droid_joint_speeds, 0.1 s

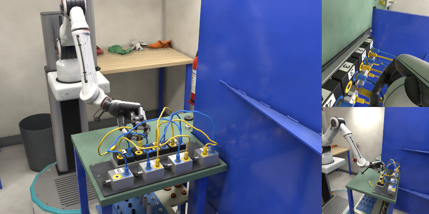R joints 1 39 112 -39 -57 -32, 764 131 125, 88 0 -47, 0 100 1, 0, tips 26 55 156, 27 73 157, 10 64 90, -14 61 79, -31 59 72. Torso joints 590. Base. Camera 1834 -303 787, -82 40 -41, 43 90 2

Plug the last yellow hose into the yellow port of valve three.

[-0.02, 0.00, 0.00, -0.01, 0.08, -0.09, 1.00, -0.009, -0.040, 0.030, -0.010, 0.039, 0.039, 0.001, 0.008, -0.024, 0.004, 0.004, -0.013, 0.000, 0.000, 0.000, 0.000, 0.000, 0.000, 0.00]
